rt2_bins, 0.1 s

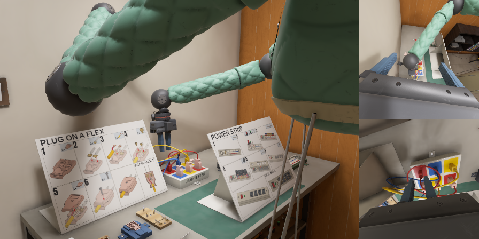R 686 -391 137, -13 8 -99, -31 -95 -4, 25. L 730 -334 528, -39 -68 -62, -88 48 2, 110. Base. Camera 74 627 517, 46 -86 -21, -88 -47 0

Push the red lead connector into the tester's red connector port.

0 123 129 140 132 116 125 197 128 128 128 128 128 128 0 128 128 128
